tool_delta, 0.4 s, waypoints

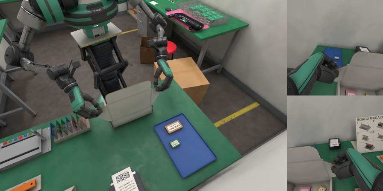R -205 510 342, 66 75 4, 7 -1 -100, 0, tips 15 42 122, 21 55 124, 5 56 124, -13 57 122, -27 55 109. L 50 507 461, -45 74 -49, -73 1 68, 0, tips 15 -42 122, 20 -55 124, 4 -56 124, -13 -56 122, -28 -55 109. Base. Camera 692, -2 77 63, 100 3 0

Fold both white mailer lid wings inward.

R504485504477500526500t502510496i500495498m500496498r501495498l500500500 L503516507523500474500t501489496i500505497m500503499r501504498l500500500 B500500500
